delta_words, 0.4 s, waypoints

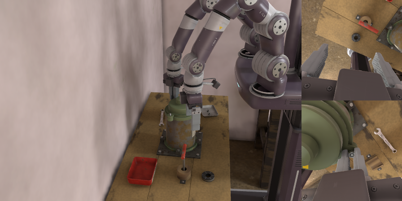R 81 759 1396, 0 100 0, -78 0 63, 12. L 127 655 1024, 1 100 0, -9 0 100, 94. Base. Camera 1728, -2 48 87, 100 5 0

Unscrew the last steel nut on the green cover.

R right 0 ccw 47 close 12 L right 0 tipaway 0 B500500500
